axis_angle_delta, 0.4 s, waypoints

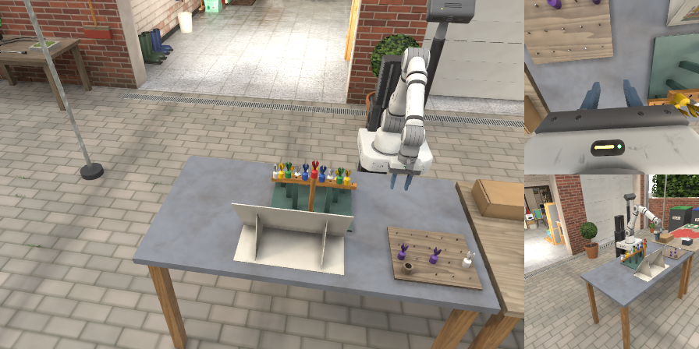R 575 -64 210, 5 0 -100, -5 -100 0, 42. Base. Camera 1704 -461 1126, -78 -10 -62, -12 99 -1

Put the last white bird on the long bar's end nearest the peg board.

position: 9.4 11.7 -1.8; rotation: 0.03 -1.00 0.08 2.0
base: 0.0 0.0 0.0
